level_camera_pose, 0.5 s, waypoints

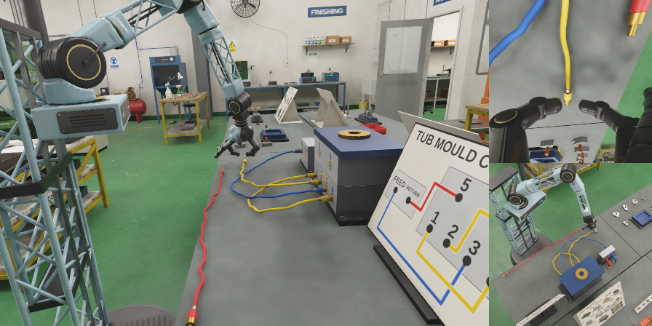R -29 408 1437, 0 94 35, -99 -5 14, 27, tips 0 -26 158, 30 124 157, 0 24 161, -30 123 159. Camera 457, -2 30 95, 100 5 0
R493602609500594535401495514027t500500500i500500500m500500500r500500500

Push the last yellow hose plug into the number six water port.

R494611614500593536401494515027r500503498
